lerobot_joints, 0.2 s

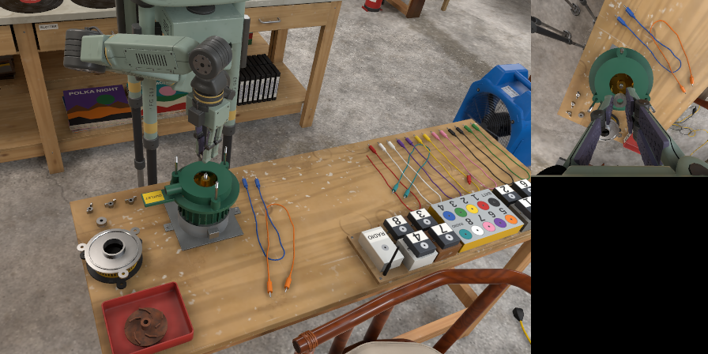R joints 86 111 -58 117 -55 106 -77, 552 -117 251, 0 0 -100, 87 49 0, 19. Torso joints 613. Base. Camera 1357 -430 998, -62 38 -69, 41 90 13
{"j1.pos": 85.7, "j2.pos": 111.4, "j3.pos": -58.3, "j4.pos": 117.0, "j5.pos": -55.4, "j6.pos": 105.9, "j7.pos": -77.4, "grip.pos": 16, "t1.pos": 613.1, "forward.pos": 0.0, "left.pos": 0.0, "turn_left.pos": 0.0}

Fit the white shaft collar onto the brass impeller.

{"j1.pos": 85.7, "j2.pos": 108.5, "j3.pos": -61.4, "j4.pos": 121.1, "j5.pos": -58.4, "j6.pos": 102.7, "j7.pos": -75.7, "grip.pos": 13, "t1.pos": 613.2, "forward.pos": 0.1, "left.pos": 0.0, "turn_left.pos": 0.0}
